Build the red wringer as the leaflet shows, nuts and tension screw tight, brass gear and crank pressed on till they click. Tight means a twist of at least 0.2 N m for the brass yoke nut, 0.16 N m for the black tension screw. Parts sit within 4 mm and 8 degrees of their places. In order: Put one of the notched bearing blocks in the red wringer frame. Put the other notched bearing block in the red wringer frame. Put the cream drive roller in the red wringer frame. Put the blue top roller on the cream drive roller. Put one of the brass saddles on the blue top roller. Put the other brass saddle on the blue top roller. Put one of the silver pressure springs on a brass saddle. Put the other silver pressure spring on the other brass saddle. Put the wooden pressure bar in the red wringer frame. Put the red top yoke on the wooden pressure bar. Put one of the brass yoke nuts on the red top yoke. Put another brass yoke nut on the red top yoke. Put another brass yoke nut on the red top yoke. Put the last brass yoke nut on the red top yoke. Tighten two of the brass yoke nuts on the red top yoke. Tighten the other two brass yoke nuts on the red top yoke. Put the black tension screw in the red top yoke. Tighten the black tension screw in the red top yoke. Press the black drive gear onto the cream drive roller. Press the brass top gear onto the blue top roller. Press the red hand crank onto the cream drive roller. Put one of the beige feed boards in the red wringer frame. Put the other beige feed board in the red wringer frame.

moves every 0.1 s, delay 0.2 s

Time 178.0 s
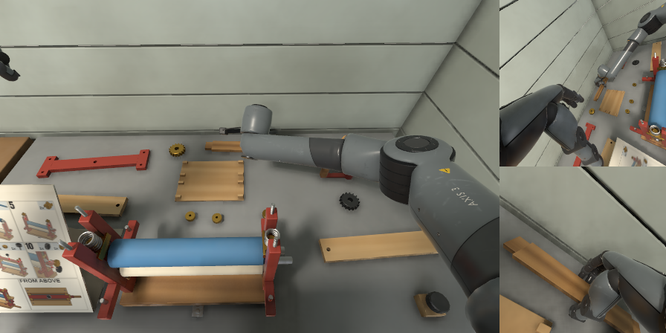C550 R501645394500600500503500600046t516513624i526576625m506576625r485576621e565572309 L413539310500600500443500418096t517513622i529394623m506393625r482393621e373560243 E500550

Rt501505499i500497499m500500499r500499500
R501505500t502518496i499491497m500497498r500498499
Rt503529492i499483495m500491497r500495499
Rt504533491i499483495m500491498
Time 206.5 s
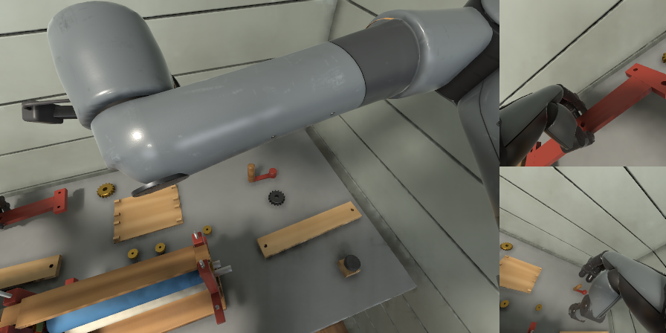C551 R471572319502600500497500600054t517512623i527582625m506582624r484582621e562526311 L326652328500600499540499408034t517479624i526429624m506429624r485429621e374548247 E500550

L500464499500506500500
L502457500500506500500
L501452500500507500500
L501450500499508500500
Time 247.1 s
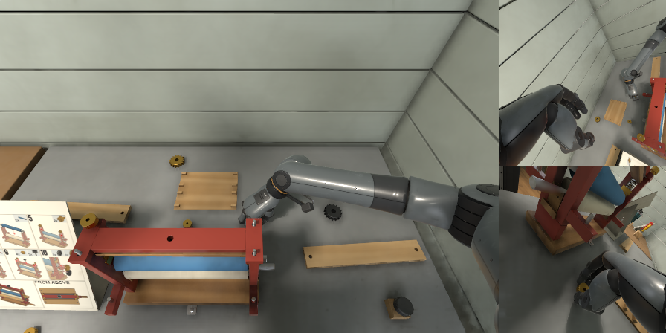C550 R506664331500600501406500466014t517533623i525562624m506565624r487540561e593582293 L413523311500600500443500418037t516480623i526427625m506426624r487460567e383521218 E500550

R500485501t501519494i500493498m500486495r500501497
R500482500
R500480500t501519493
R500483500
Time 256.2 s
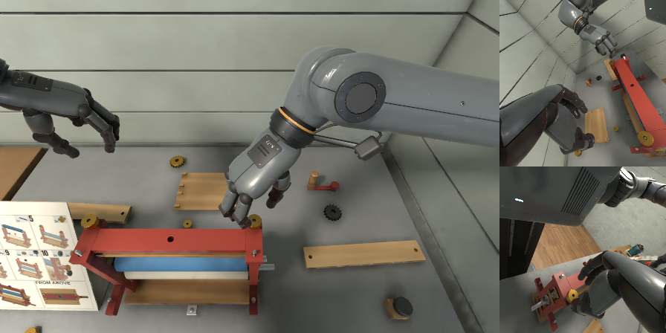C551 R504587299500600500416500446037t517520624i526574625m506574624r487540567e608547291 L434579323500600499405500470040t516481623i526425625m506425624r487460567e378522237 E500550

L517546510501516501500
L517546510501516501500
L518546510501515500500
L518547509500515500500
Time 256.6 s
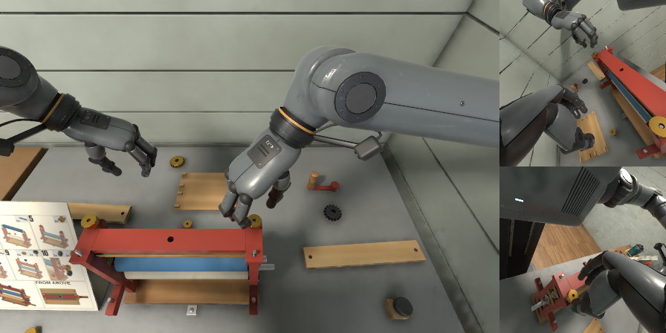C551 R504587299500600500416500446037t517520624i526574625m506574624r487540567e608547291 L441597326500600500400500491040t516481623i526425625m506425624r487460567e377526249 E500550

L517547509500515500500e509522540
L516547509501515500500e511521536
L515546509501514500500
L513546507500512501500
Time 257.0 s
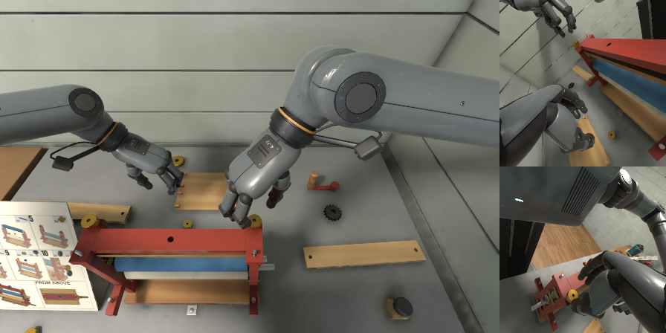C551 R504587299500600500416500446037t517520624i526574625m506574624r487540567e608547291 L449618331500600499401500514040t516481623i526425625m506425624r487460567e380536267 E500550

L509545505501510501500
L505540502501507500500
L502533500501504500500
L500524500e505510506
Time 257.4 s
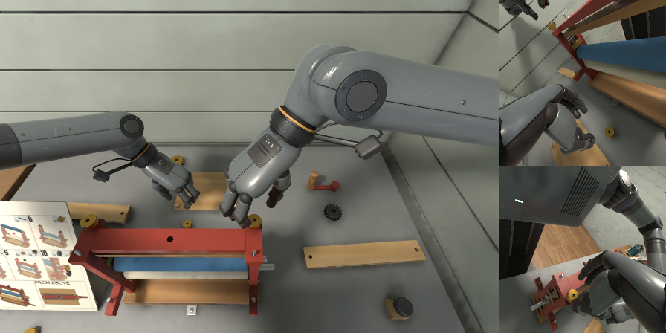C551 R504586299500600500416500446037t517520624i526574625m506574624r487540567e608547291 L454638333500600500405500531040t516481623i526425625m506425624r487460567e385548280 E500550

L500516500501501500500e505505506
L500508500e501503501
L500502500500500500500e500502500
hold
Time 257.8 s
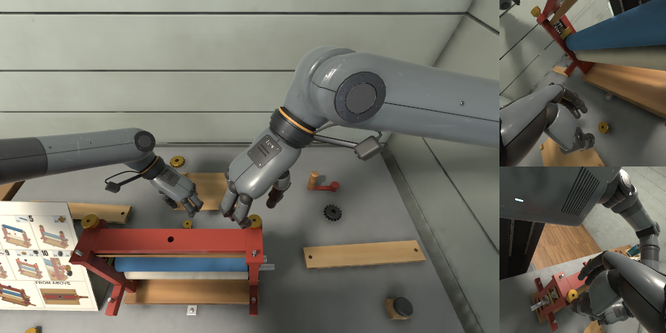C551 R504587299500600500416500446037t517520624i526574625m506574624r487540567e608547291 L454648333500600500406500534040t516481623i526425625m506425624r487460567e388554284 E500550

hold
L500505497
L500511495
L500517493
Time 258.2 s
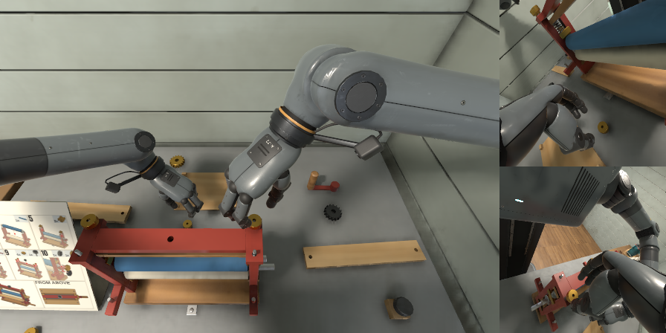C551 R504586299500600500416500446037t517520624i526574625m506574624r487540567e608547291 L454649333500600500406500534040t516481623i526425625m506425624r487460567e388554284 E500550

L500519493
L500518494
L500516496
L500515498
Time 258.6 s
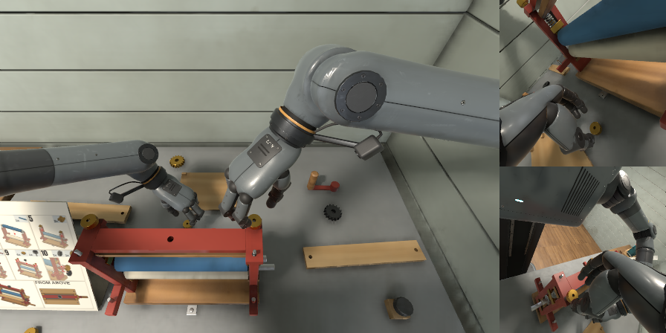C551 R504586299500600500416500446037t517520624i526574625m506574624r487540567e608547291 L454656331500600500406500534040t516481623i526425625m506425624r487460567e389557284 E500550

L500515499
L500513499
L500511499e504503504
Le502501502
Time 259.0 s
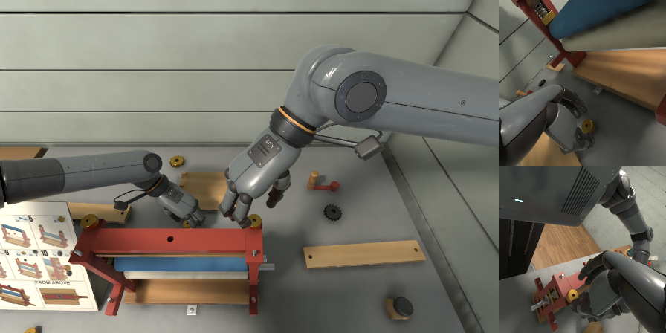C551 R504586299500600500416500446037t517520624i526574625m506574624r487540567e608547291 L454663330500600500406500534040t516481623i526425625m506425624r487460567e390561284 E500550

L500501501
hold
Lt501497500i500503500m500503500
Lt501492500i499508500m500508500
Lt500488500i499512500m500512500
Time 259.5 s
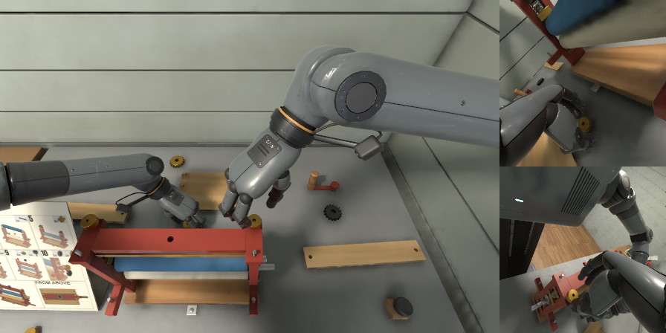C551 R504587299500600500416500446037t517520624i526574625m506574624r487540567e608547291 L454665330500600500406500534040t516481623i526425625m506425624r487460567e391563285 E500550

Lt500489500i499512500m500512500
Lt500491500i499506500m500505500
Lt500503500i500505500m500500499
Lt501491497i500505498m500506497r500500499
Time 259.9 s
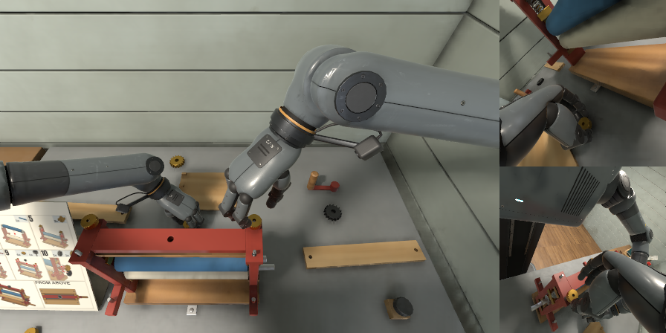C551 R504586299500600500416500446037t517520624i526574625m506574624r487540567e608547291 L454665330500600500406500534019t517472624i525437625m506436625r487460567e391563285 E500550

Lt502479493i499511496m500512495r500500497
Lt503476492
Lt502479493i499508497m500510496r500500497
L501499499t502479493i499510497m500511496r500500497
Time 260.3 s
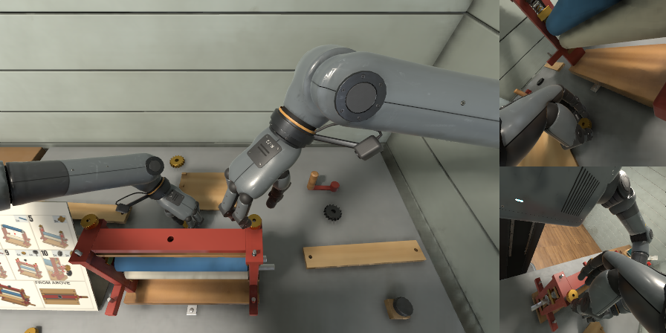C551 R504586299500600500416500446037t517520624i526574625m506574624r487540567e608547291 L454665330500600500406500534017t517471623i525439624m506437624r487460566e391563285 E500550

L501495499r500500497
L500490500r500500497
L500487501
L500485500r500499497
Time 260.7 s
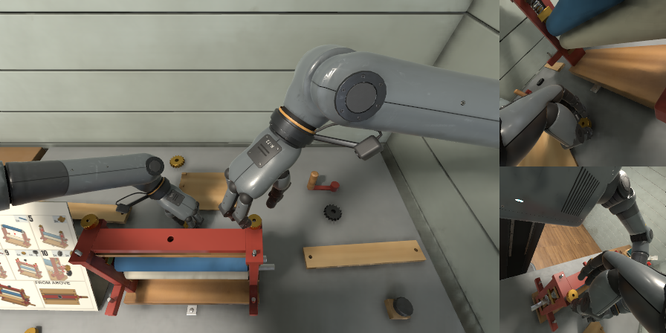C551 R504586299500600500416500446037t517520624i526574625m506574624r487540567e608547291 L454664329500600500406500534016t517470623i525439624m506437624r487460562e390562285 E500550

L500482500
L500481500
L500484499r500499498
L500487500
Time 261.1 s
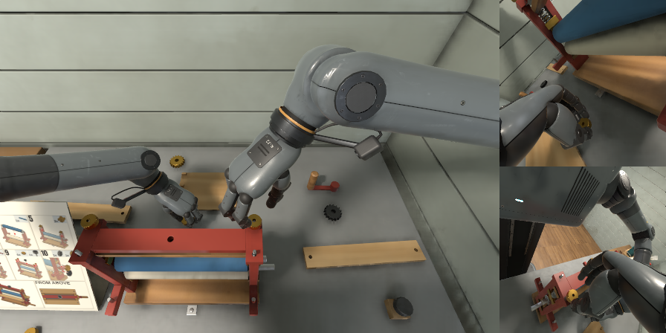C551 R504586299500600500416500446037t517520624i526574625m506574624r487540567e608547291 L454656330500600500406500534016t517470623i525439625m506437624r487459558e388558283 E500550

Le500494501
L500498500
hold
hold
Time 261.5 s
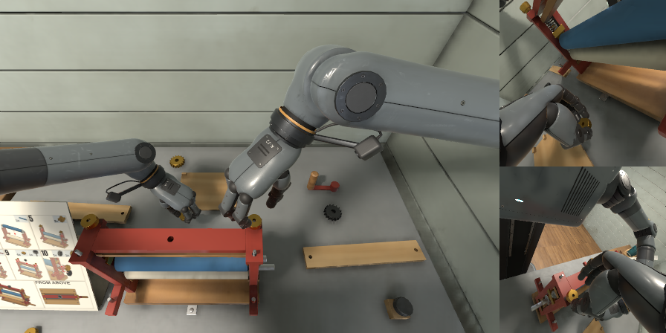C551 R504587299500600500416500446037t517520624i526574625m506574624r487540567e608547291 L454652330500600500406500534016t517470623i525439625m506437624r487458557e388555283 E500550

L500493500
L500485500
L500477500
L500471499
